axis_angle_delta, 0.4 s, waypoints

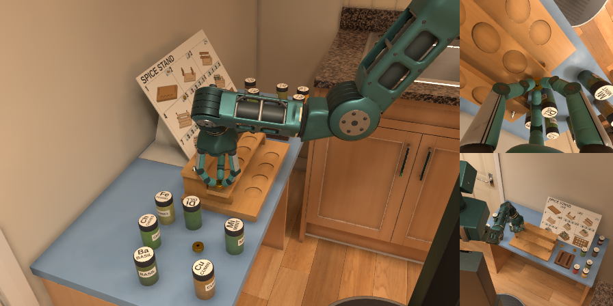R 499 -110 92, 0 0 -100, 11 99 0, 14, tips 0 -12 152, 14 8 153, -15 9 153. Base. Camera 446 626 680, 3 -82 -57, -100 -2 -3

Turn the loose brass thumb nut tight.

position: 0.1 0.1 0.5; rotation: 0.00 0.02 1.00 15.4; gripper: 1.4; thumb: 0.0 0.0 0.1; index: -0.1 -0.1 0.0; middle: 0.1 0.0 0.0
base: 0.0 0.0 0.0
